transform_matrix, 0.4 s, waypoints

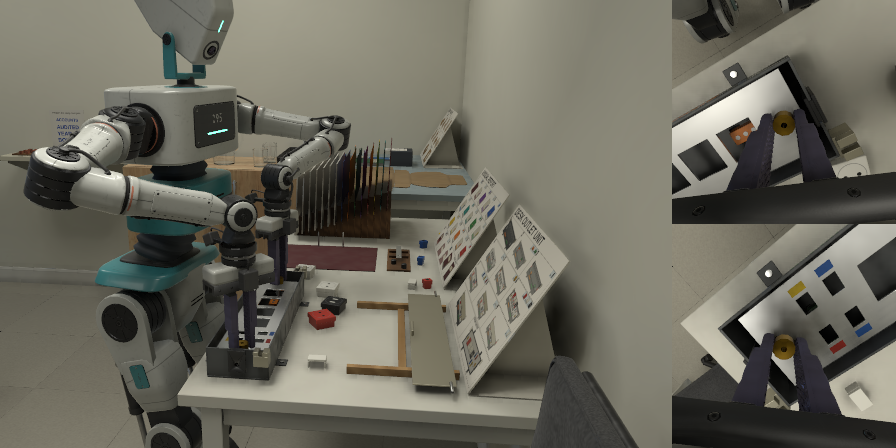R 358 -337 56, 1 0 -100, 57 82 0, 24. L 291 21 56, 0 1 -100, 17 99 1, 23. Base. Camera 821 -1288 579, -27 93 -26, 96 28 1
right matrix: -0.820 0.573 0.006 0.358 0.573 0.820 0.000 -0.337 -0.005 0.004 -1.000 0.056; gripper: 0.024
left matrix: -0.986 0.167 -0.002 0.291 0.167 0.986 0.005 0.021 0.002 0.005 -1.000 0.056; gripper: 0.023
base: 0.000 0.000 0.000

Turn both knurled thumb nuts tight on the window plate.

right matrix: -0.119 0.993 0.004 0.359 0.993 0.119 0.001 -0.338 0.001 0.004 -1.000 0.056; gripper: 0.014
left matrix: -0.532 0.847 0.002 0.292 0.847 0.532 0.003 0.019 0.001 0.003 -1.000 0.056; gripper: 0.014
